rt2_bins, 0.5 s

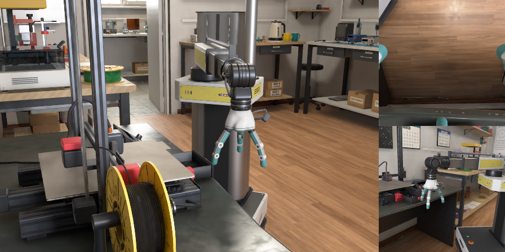R 625 315 31, 0 1 -100, 97 24 0, 142, tips 0 -82 147, 71 41 147, -71 41 147. Camera 1752 614 442, -89 -37 -26, -38 93 0

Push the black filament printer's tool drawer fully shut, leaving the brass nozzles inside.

0 159 95 128 128 128 128 0 128 128 128 128 128 128 128 128 128
